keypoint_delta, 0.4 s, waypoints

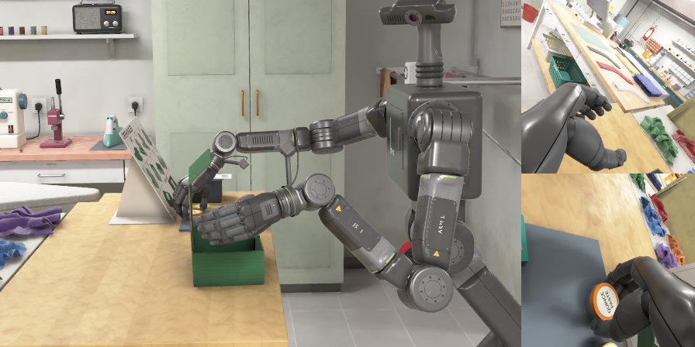R -201 555 2334, -18 98 11, -65 -3 -76, 49, tips 15 14 125, 21 79 126, 4 78 125, -12 73 122, -27 75 109. L -106 390 1602, -93 27 25, 26 0 97, 62, tips 15 -9 124, 21 -85 125, 4 -86 125, -13 -86 122, -27 -88 110. Base. Camera 581, 0 19 98, 100 1 0

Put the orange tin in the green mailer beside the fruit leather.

R502477496489499489509500513t500511498i500492499m500494499r500499500l500499500 L500500500501500505499500496i500500500m500501500r500500500l500501500 B500500500
